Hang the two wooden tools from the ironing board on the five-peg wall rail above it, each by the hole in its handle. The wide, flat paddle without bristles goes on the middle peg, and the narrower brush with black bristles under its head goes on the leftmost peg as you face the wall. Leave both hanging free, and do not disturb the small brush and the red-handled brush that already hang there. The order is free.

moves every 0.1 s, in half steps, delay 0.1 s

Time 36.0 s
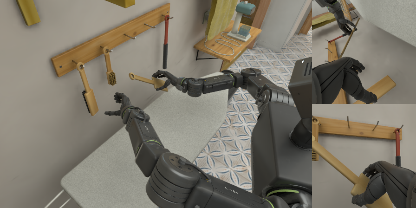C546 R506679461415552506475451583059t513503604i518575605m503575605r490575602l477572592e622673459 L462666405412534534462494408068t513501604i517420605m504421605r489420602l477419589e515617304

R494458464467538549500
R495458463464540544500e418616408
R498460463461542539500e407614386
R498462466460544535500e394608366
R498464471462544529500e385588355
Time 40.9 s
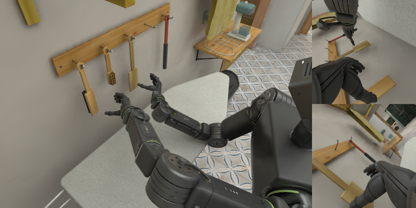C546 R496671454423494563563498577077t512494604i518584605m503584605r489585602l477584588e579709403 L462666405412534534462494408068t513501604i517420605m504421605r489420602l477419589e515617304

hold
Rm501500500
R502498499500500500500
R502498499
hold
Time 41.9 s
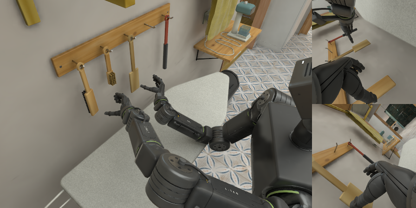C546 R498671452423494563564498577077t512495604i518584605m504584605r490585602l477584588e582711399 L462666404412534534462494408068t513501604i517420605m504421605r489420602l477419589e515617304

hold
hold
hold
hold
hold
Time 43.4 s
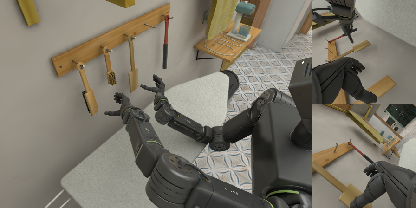C546 R498671452423494563564498577077t512495604i518584605m504584605r490585602l477584588e582711399 L462666404412534534462494408068t513501604i517420605m504421605r489420602l477419589e515617304

R502478499e498478501 L502478499e499482503
R503462498e498462501 L502462499e498466501
R503454498e500454500 L503454498e498460501
R503460498e500460500 L503460498e498466501
hold
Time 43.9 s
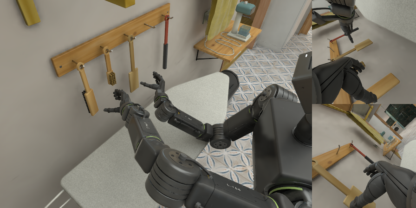C546 R498665452423494563564498577077t512495604i518584605m504584605r490585602l477584588e582707399 L462660405412534534462494408068t513501604i517420605m504421605r489420602l477419589e515613304

hold
L502496499
hold
hold
R503496498
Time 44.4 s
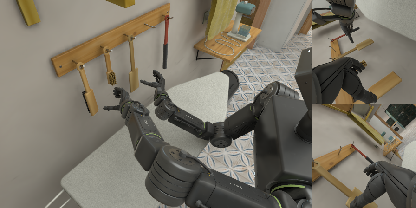C546 R498664452423494563564498577077t512495604i518584605m504584605r490585602l477584588e582704399 L462658405412534534462494408068t513501604i517420605m504421605r489420602l477419589e515610304

hold
hold
hold
hold
hold
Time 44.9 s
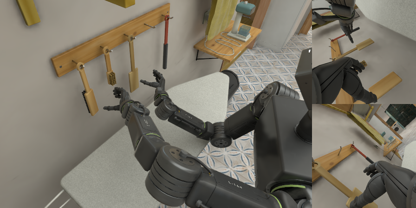C546 R498663452423494563564498577077t512495604i518584605m504584605r490585602l477584588e582704399 L462658405412534534462494408068t513501604i517420605m504421605r489420602l477419589e515610304

hold
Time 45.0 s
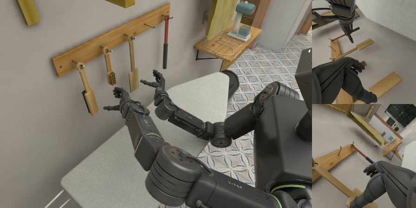C546 R498663452423494563564498577077t512495604i518584605m504584605r490585602l477584588e582704399 L462658405412534534462494408068t513501604i517420605m504421605r489420602l477419589e515610304

hold
hold
hold
hold
hold
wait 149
done
